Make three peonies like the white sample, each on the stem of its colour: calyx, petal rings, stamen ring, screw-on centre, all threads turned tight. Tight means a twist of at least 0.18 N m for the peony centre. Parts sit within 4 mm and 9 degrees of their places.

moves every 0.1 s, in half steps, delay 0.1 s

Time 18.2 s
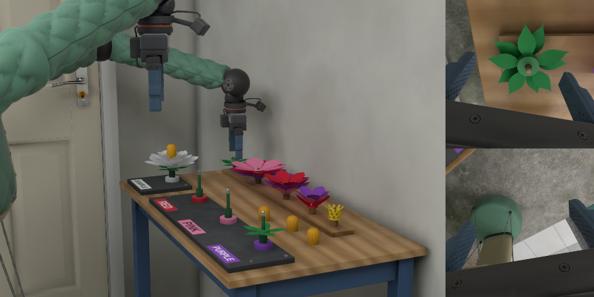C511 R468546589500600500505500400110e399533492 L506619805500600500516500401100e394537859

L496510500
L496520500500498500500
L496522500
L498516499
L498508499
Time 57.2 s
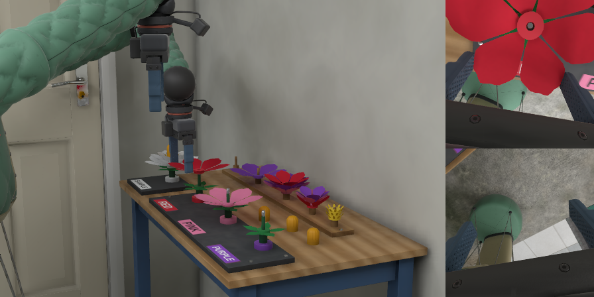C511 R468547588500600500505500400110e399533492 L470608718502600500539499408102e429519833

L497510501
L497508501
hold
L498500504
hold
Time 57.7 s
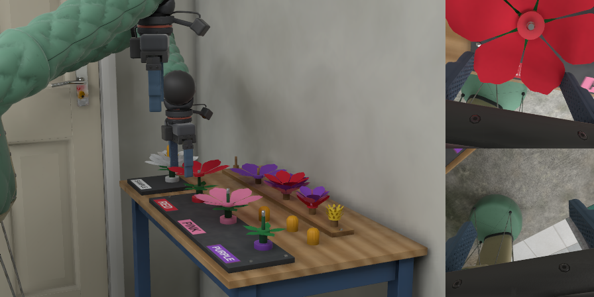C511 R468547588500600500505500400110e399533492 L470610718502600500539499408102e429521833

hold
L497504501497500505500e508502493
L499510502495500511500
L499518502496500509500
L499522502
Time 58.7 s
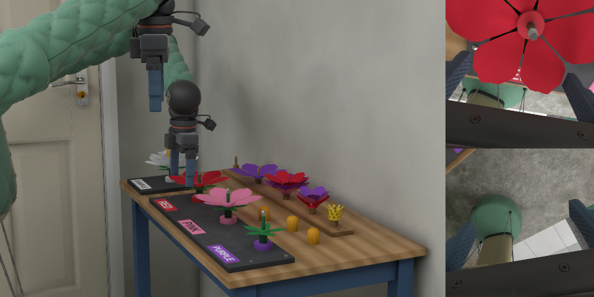C511 R468547588500600500505500400110e399534492 L470617718496600498538500408110e431524832

hold
hold
L497488501
L498482504
L508480512
L519484522
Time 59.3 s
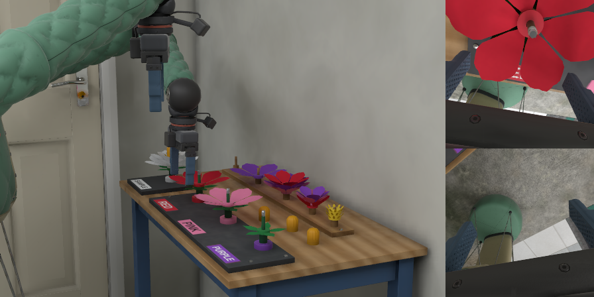C511 R468547588500600500505500400110e399533492 L470615718496600498539499408110e430523833

L530488536501500498500
L542490548e485500513
L554494560501500498500
L563494569
L565498574501500498500
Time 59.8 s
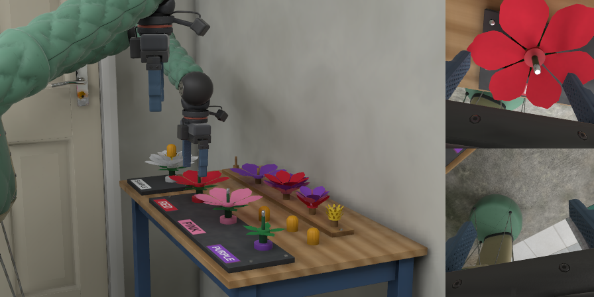C511 R468546588500600500505500400110e399533492 L480612728497600498539499408110e425523837

L565500574
L567502575502500496500e495512506
L569502576e495508506
L563504569502500496500e501510503
L557510563e504514502
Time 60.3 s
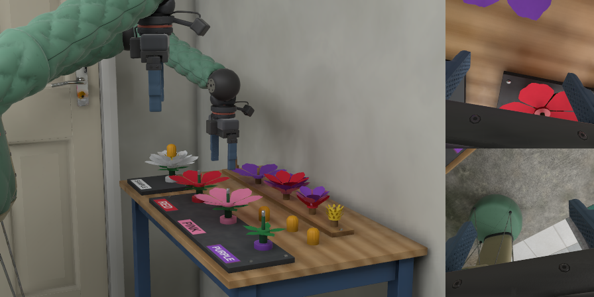C511 R468547588500600500505500400110e399533492 L500613749498600499539499408110e420528843

L546512552
L535514543502498496500
L521514525
L511516514
L504508506
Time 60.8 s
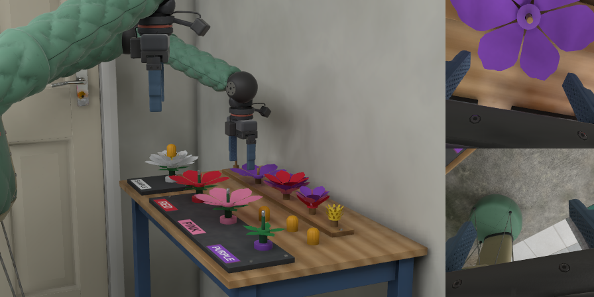C511 R468546588500600500505500400110e399533492 L510617760500600499539500408110e420530843

hold
hold
hold
hold
L497510501
L497520501
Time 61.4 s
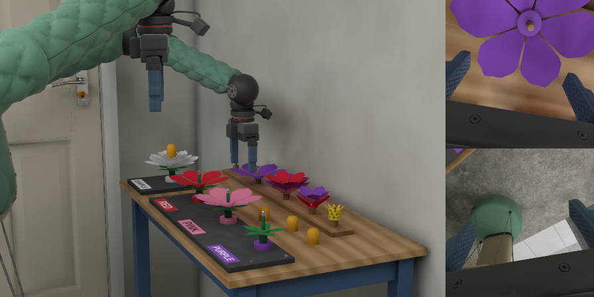C511 R468546588500600500505500400110e399533492 L511618761500600500539500408110e420531843

L497524501
L500516500
L497510501
L497502501
hold
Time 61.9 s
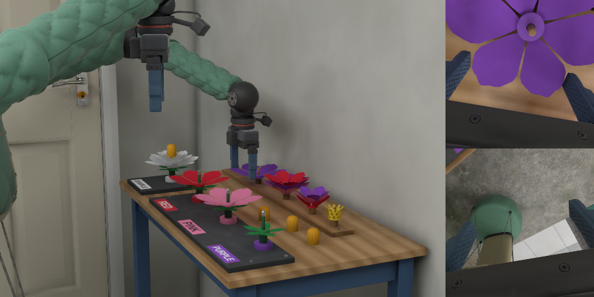C511 R468547588500600500505500400110e399533492 L511623761500600500539500408110e421533843

L499496502500500500480
hold
hold
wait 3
L498490499
L498482499e508492493
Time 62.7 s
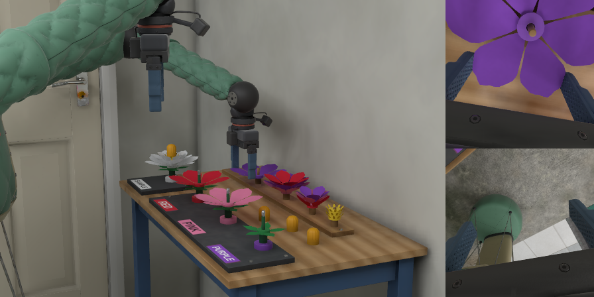C511 R468547588500600500505500400110e399533492 L511623761500600500539500408102e421533843

L497476501e509490491
L497472501e505490494
L497470501
L498470499
L499468493
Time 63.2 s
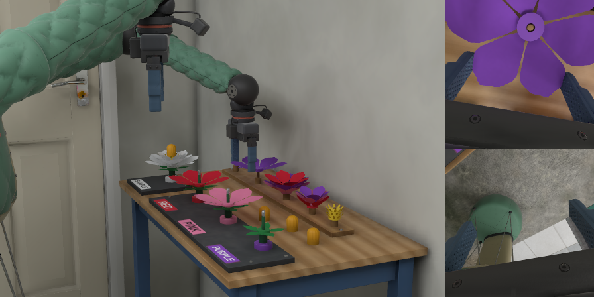C511 R468546588500600500505500400110e399534492 L511617760500600500539500408102e420530843

L498466481
L497464459
L498466437e541480464
L497470415e554476450
L497474402e559478443
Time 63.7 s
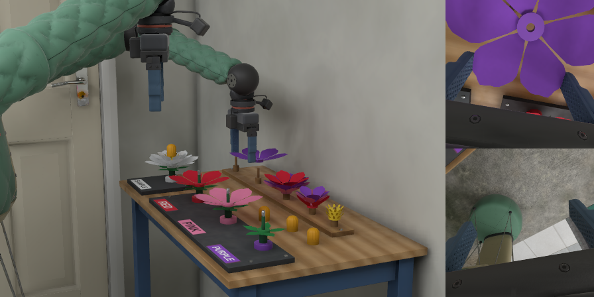C511 R468546588500600500505500400110e399533492 L511609752500600500539500408102e423526840

L495484396e564488437
L495486392e563484434
L495490396
L496490395
L496492395e562492423
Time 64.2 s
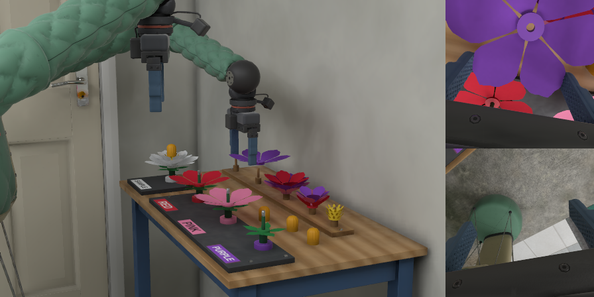C511 R468547588500600500505500400110e399533492 L510605724500600500539500408102e438520824

L497494393e562494418
L497494393e559494415
L496496395e556502416
L496496395e554502412
L494498394e552502407
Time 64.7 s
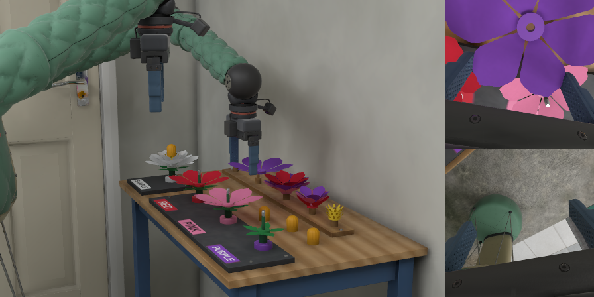C511 R468547588500600500505500400110e399533492 L510604696500600500539500408102e452517804

L496498395e549502404
L496496395e546508405
L497496393e543510401
L496498395e539510401
L496498395e536512398
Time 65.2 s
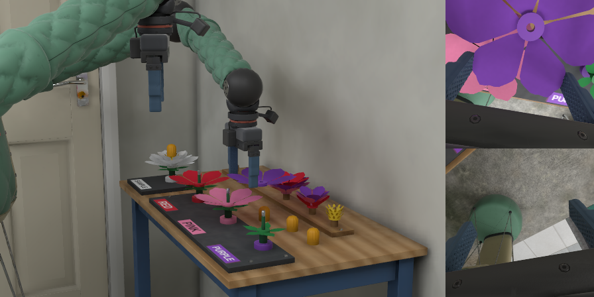C511 R468547588500600500505500400110e400533492 L509604664500600500539500408102e465516775

L496496395e532514398
L495498396e527516398
L497498406e524520405
L498500424e517516420
L497500439e514518432
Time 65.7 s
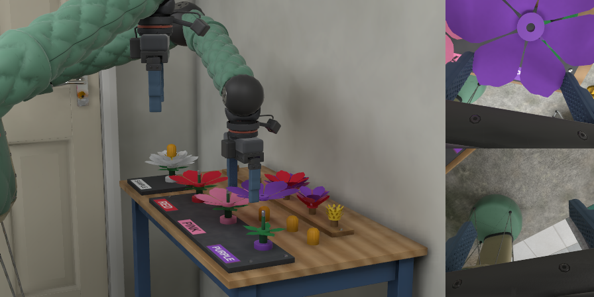C511 R468547588500600500505500400110e400533492 L508604639500600500539500408102e470517756

L498500457
L496502474
L498500490
L497498497
L497496501
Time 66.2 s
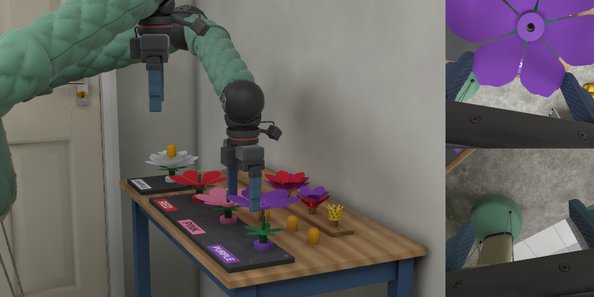C511 R468547588500600500505500400110e400533492 L508606628500600500539500408102e471518746

hold
hold
hold
L497500501
L497504501
L499508502
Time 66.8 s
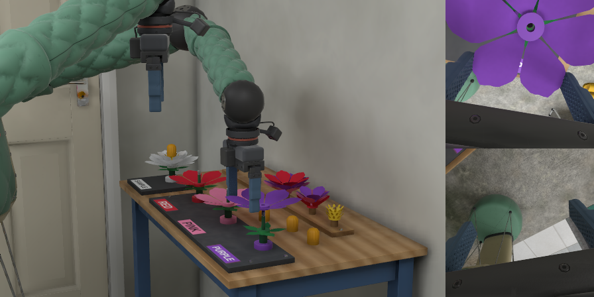C511 R468547588500600500505500400110e400533492 L508606628500600500539500408102e471519746

L499508502
L497508503
L497508503
L497508501
L497508501
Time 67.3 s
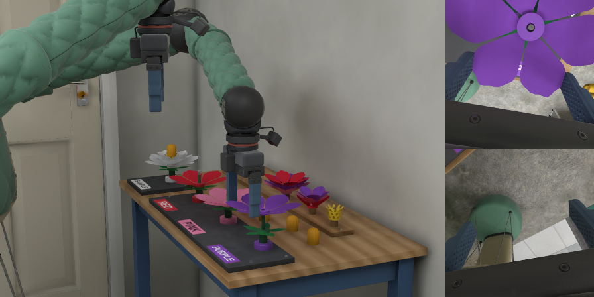C511 R468547588500600500505500400110e400533492 L508609628500600500539500408102e472520746

L497508501
L499508502
hold
hold
L497496503
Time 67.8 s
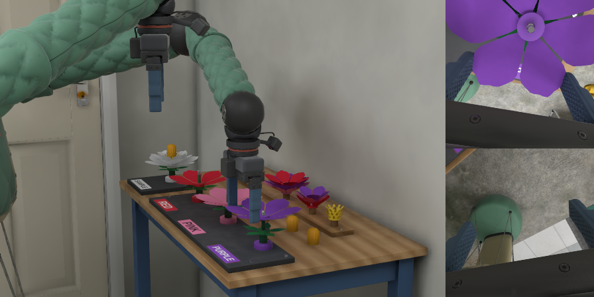C511 R468547588500600500505500400110e400533492 L508611628500600500539500408102e472522745

hold
hold
hold
L499502502499500502500
L499510502
L499518502499500502500e506520487
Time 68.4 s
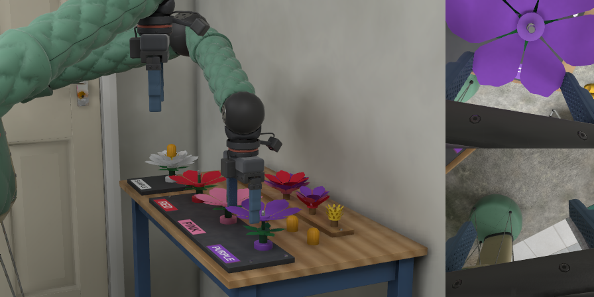C511 R468547588500600500505500400110e400533492 L508612628499600499539500408102e472522745

L497522501
L497518501
L497512503498500499510
L497504503
hold
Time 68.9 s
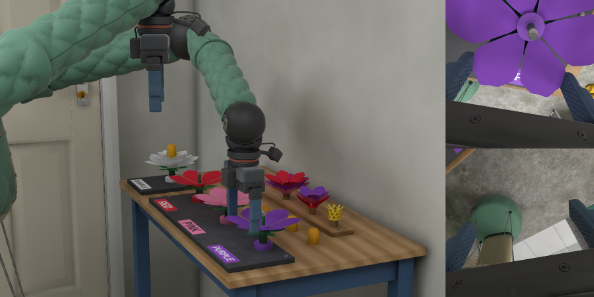C511 R468547588500600500505500400110e400533492 L508617628499600499539499408104e473525745

hold
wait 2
L499494502
L499490502
L499484502
L498478504
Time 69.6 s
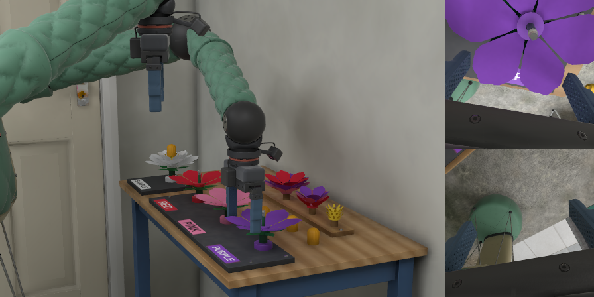C511 R468547588500600500505500400110e400533492 L508616628499600499539499408110e473525745

L499472511500502500500
L502468521500504500480
L507470543500504500500e495492524
L512474565500506500500
L517480587501506498500
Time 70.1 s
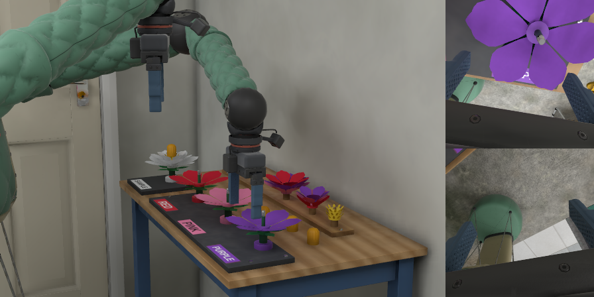C511 R468547588500600500505500400110e400533492 L510610634499600499537499407100e472521750

L518488599501506498500e490506570
L521492607500506500500e485504575
L520496606500508500500
L521496607502508501500
L521498609502506501500e480514572
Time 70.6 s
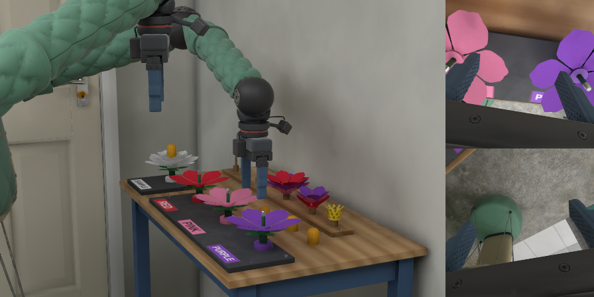C511 R468547588500600500505500400110e400533492 L516608663499600499530499404090e466521776

L521498609500506500500e477508569
L520496606501506498500
L521496607501506498500
L521498607500506500500
L523500608500506500500e473516558
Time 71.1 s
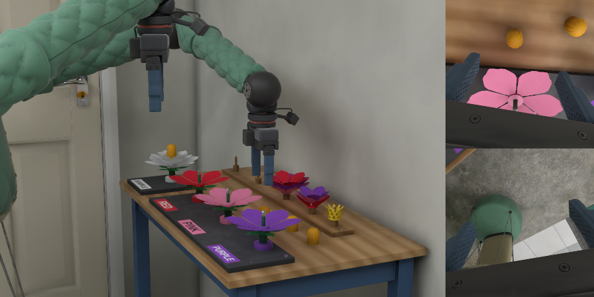C511 R468547588500600500505500400110e399533492 L521608689500600499525499403090e459522794

L522500605503506499500e474512552
L521502602503506499500e475518550
L518506594500508500500e477520545
L515508582500508500500e482518534
L511508562501506498500e491518520
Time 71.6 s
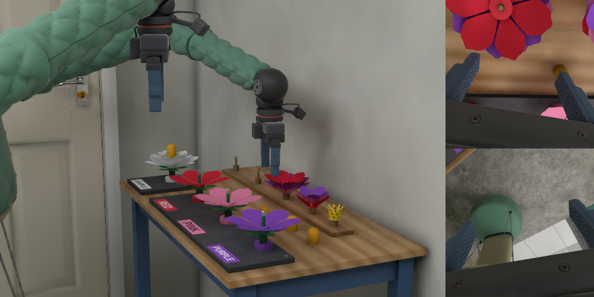C511 R468547588500600500505500400110e399533492 L528609715500600499518499402090e450525811

L507512543501504498500e498518510
L503512523500504500500
L499506511
hold
hold
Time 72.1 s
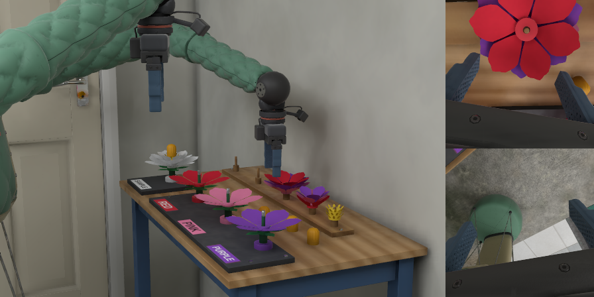C511 R468547588500600500505500400110e399533492 L529612723500600500515500401090e447527816

hold
L499508502
L499520502
L497524501
L497518501
hold
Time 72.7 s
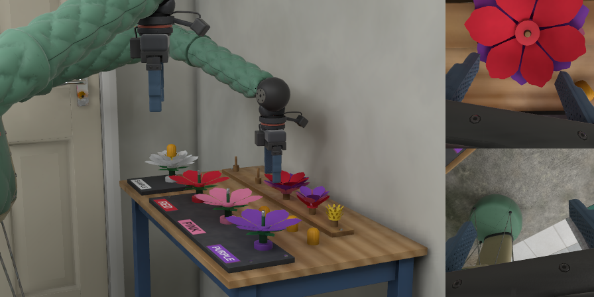C511 R468547588500600500505500400110e399533492 L529616723500600500515500401090e448529816

hold
L497496501500500500476
hold
hold
hold
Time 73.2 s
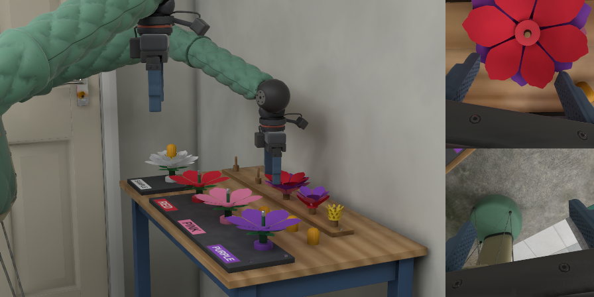C511 R468547588500600500505500400110e399533492 L529617723500600500515500401079e448529816

hold
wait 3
L499488502
L499478502
L498468504
L495464502501498498500e501486494
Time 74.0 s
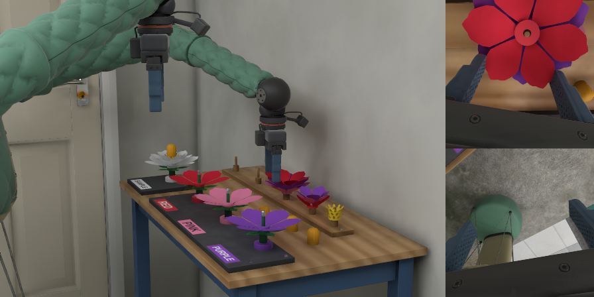C511 R468547588500600500505500400110e399533492 L529615723500600500515500401077e448529816

L485460500501496498500e497480497
L470460497500494500500e496484500
L446464497499492502500e486484511
L423470495499492502500
L402476492500490500500
